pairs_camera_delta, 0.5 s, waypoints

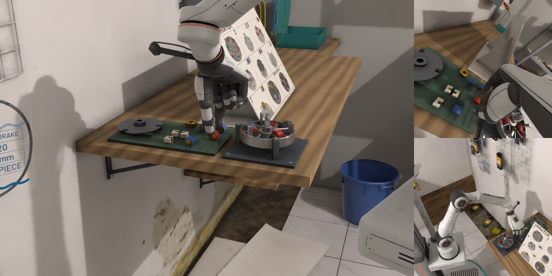R 19 -36 1223, 2 93 37, 37 -35 86, 20, tips 21 37 176, 22 96 178, 9 62 105, -14 57 94, -30 55 85. Base. Camera 473, -1 -93 -37

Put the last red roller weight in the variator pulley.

position x=+1 y=+12 z=+5 rotation rx=+0.0 ry=+0.0 rz=+0.1 grip=-11 thumb thumb_x=-1 thumb_y=+8 thumb_z=+0 index index_x=+0 index_y=-10 index_z=-1 middle middle_x=-1 middle_y=+0 middle_z=+0 ring ring_x=+0 ring_y=+0 ring_z=+0 little little_x=+0 little_y=+0 little_z=+0
